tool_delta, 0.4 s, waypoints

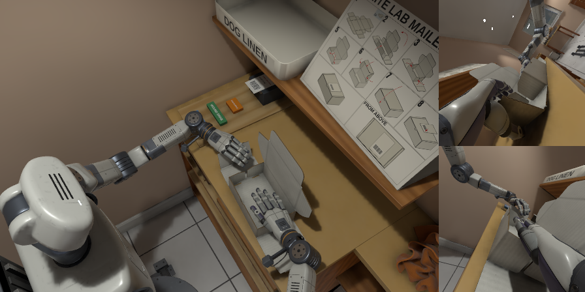R 64 1088 457, -29 88 38, -28 -45 85, 28, tips 50 106 74, 27 143 97, 4 153 102, -18 142 102, -40 123 85. L -13 1049 681, 69 64 -33, -32 68 66, 82, tips 13 0 125, 21 -96 126, 4 -96 125, -12 -96 122, -28 -96 107. Base. Camera 1894, -6 81 58, 100 8 0

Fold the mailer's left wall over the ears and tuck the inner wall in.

R501494513498502501501t500500501i500500501m500499500r500503496l500499500 L502498507500500500502t505503500i500500500m500500500r500501500l500498500 B500499500
